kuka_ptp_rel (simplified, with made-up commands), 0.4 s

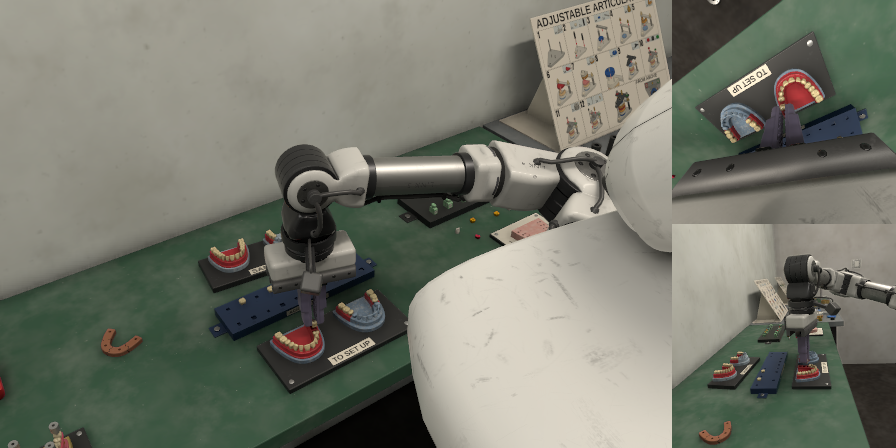R joints 41 99 -74 123 -74 98 -92, 599 145 53, 0 0 -100, 7 100 0, 6. Torso joints 459. Base. Camera -19 338 689, 75 -28 -60, -36 -93 -1

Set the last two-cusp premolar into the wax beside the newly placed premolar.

PTP_REL {A1 0.07, A2 -0.75, A3 -1.33, A4 0.61, A5 -1.29, A6 -0.80, A7 0.15}
GRIP(0.0)
